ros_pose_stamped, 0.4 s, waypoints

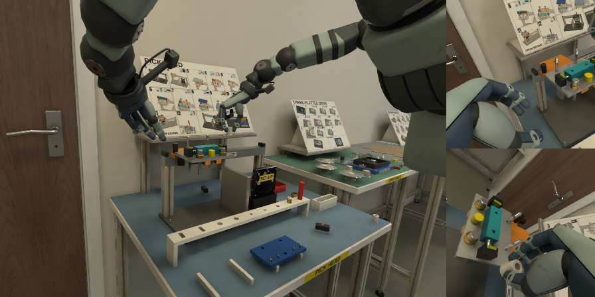R 590 98 300, -1 1 -100, 51 86 0, 10, tips 12 28 104, 20 51 105, 5 51 105, -9 36 46. L 477 375 312, -1 -57 -82, -100 0 1, 30, tips 12 -18 104, 20 -61 105, 6 -61 105, -9 -34 55. Base. Camera -25 575 401, 79 -58 -21, -58 -81 5
right_pose: {position: {x: 0.5897, y: 0.0981, z: 0.3003}, orientation: {x: -0.267, y: -0.964, z: -0.001, w: 0.005}}
right_gripper: {position: 0.0099}
right_thumb: {thumb_x: 0.0124, thumb_y: 0.0285, thumb_z: 0.1036}
right_index: {index_x: 0.0198, index_y: 0.0508, index_z: 0.1047}
right_middle: {middle_x: 0.0052, middle_y: 0.0512, middle_z: 0.1051}
right_ring: {ring_x: -0.0090, ring_y: 0.0359, ring_z: 0.0465}
left_pose: {position: {x: 0.4771, y: 0.3751, z: 0.3121}, orientation: {x: 0.676, y: -0.673, z: 0.210, w: 0.216}}
left_gripper: {position: 0.0304}
left_thumb: {thumb_x: 0.0123, thumb_y: -0.0178, thumb_z: 0.1040}
left_index: {index_x: 0.0205, index_y: -0.0608, index_z: 0.1053}
left_middle: {middle_x: 0.0056, middle_y: -0.0608, middle_z: 0.1052}
left_ring: {ring_x: -0.0088, ring_y: -0.0339, ring_z: 0.0549}
base: {forward: 0.0000, left: 0.0000, turn_left: 0.000}

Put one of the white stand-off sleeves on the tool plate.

right_pose: {position: {x: 0.6279, y: 0.1532, z: 0.3074}, orientation: {x: -0.378, y: -0.926, z: 0.000, w: 0.002}}
right_gripper: {position: 0.0000}
right_thumb: {thumb_x: 0.0126, thumb_y: 0.0386, thumb_z: 0.1003}
right_index: {index_x: 0.0187, index_y: 0.0455, index_z: 0.1030}
right_middle: {middle_x: 0.0052, middle_y: 0.0442, middle_z: 0.1021}
right_ring: {ring_x: -0.0086, ring_y: 0.0355, ring_z: 0.0468}
left_pose: {position: {x: 0.4771, y: 0.3752, z: 0.3122}, orientation: {x: 0.675, y: -0.673, z: 0.210, w: 0.216}}
left_gripper: {position: 0.0305}
left_thumb: {thumb_x: 0.0124, thumb_y: -0.0176, thumb_z: 0.1040}
left_index: {index_x: 0.0205, index_y: -0.0609, index_z: 0.1053}
left_middle: {middle_x: 0.0056, middle_y: -0.0609, middle_z: 0.1052}
left_ring: {ring_x: -0.0088, ring_y: -0.0338, ring_z: 0.0546}
base: {forward: 0.0000, left: 0.0001, turn_left: 0.000}
